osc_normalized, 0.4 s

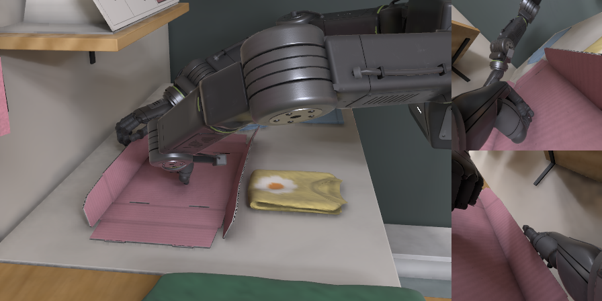R 649 -67 27, 28 20 -94, 77 54 34, 0, tips 54 80 67, 19 65 87, 4 71 93, -11 66 89, -26 58 76. L 531 39 12, 6 -33 -94, -16 93 -33, 0, tips 18 -37 67, 14 -40 105, 5 -36 62, -8 -34 56, -19 -32 51. Base. Camera 326 925 429, 13 -92 -37, -99 -14 -1

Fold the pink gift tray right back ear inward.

[0.096, -0.219, 0.191, 0.063, -0.077, 0.160, 1.00, 0.000, 0.000, 0.000, 0.000, 0.010, 0.004, 0.000, 0.000, 0.000, 0.000, 0.000, 0.000, 0.000, 0.000, 0.000, 0.000, 0.000, 0.000, 0.000, 0.000, 0.000, 1.00, 0.000, 0.000, 0.000, 0.000, 0.000, 0.000, 0.000, 0.000, 0.000, 0.000, 0.000, 0.000, 0.000, 0.000, 0.000, 0.000, 0.000, 0.000]
